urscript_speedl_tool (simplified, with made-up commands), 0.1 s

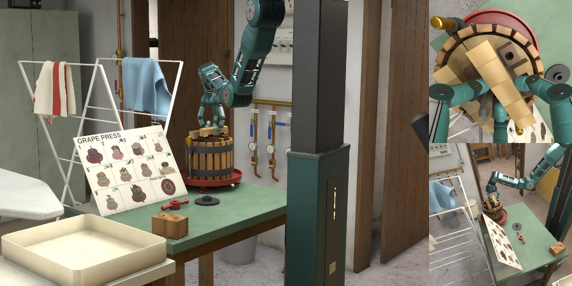R -9 372 2431, 0 100 -1, -23 -1 -97, 35, tips 0 -24 152, 24 14 152, -21 12 151. Base. Camera 621, 0 18 98, 100 0 0

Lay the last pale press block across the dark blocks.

speedl(in_tool([0.000, 0.000, 0.000, 0.00, 0.00, 0.00]), a=5)
rq_move(223)
set_thumb([0.000, 0.011, -0.001])
set_index([0.000, 0.000, 0.000])
set_middle([0.011, 0.000, -0.010])
set_base([0.000, 0.000, 0.00])
